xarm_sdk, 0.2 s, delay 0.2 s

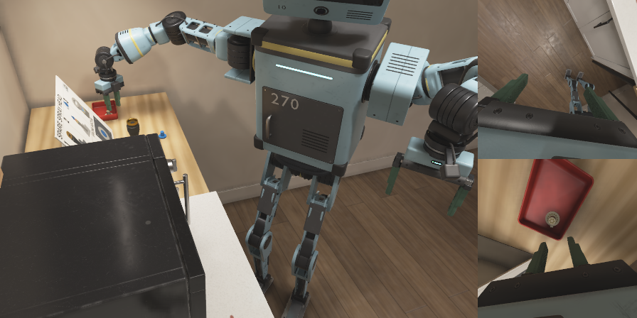R 110 -803 928, 1 1 -100, -100 2 -1, 39. L 401 381 1200, -1 0 -100, 0 -100 0, 110. Base. Camera 1087 319 1710, -71 -37 -60, -49 87 4
right.set_servo_cartesian([110.4, -802.9, 928.1, -179.7, 0.4, -91.4])
right.set_gripper_position(305)
left.set_servo_cartesian([401.3, 380.8, 1199.9, -179.8, 0.5, -0.2])
left.set_gripper_position(850)
base.move(0.0, 0.0, 0.0)

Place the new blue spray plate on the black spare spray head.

right.set_servo_cartesian([112.6, -700.3, 938.4, -179.8, 0.3, -91.4])
left.set_servo_cartesian([401.1, 380.8, 1199.7, -179.8, 0.5, -0.3])
base.move(-0.1, -0.2, 0.0)
